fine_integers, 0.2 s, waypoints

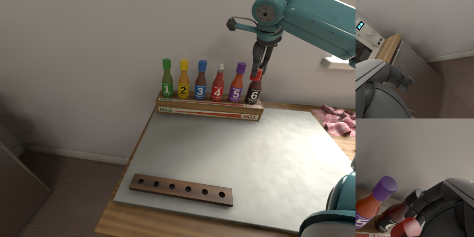R 453 -559 246, 1 -5 -100, 25 -97 6, 24, tips 15 27 125, 24 65 125, 6 66 125. L 402 398 323, 0 0 -100, -100 0 0, 96, tips 15 12 123, 21 -106 124, 4 -106 125. Base. Head -36 39. Camera 193 -50 447, 63 -45 -63, -58 -81 0
45298,-55917,24554,30607,3958,115,2396,1516,2652,12454,2418,6541,12517,582,6555,12521,40227,39778,32271,-22207,22204,-23,9600,1521,1197,12310,2118,-10567,12424,410,-10621,12529,0,0,0,-6198,6762

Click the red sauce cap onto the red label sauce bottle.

56933,-52933,27804,30620,4177,121,1006,1578,4105,12068,2355,6099,12437,565,5706,12182,40235,39802,32207,-22225,22196,1,9600,1521,1197,12310,2118,-10567,12424,410,-10621,12529,-18,15,-1,-6198,6762
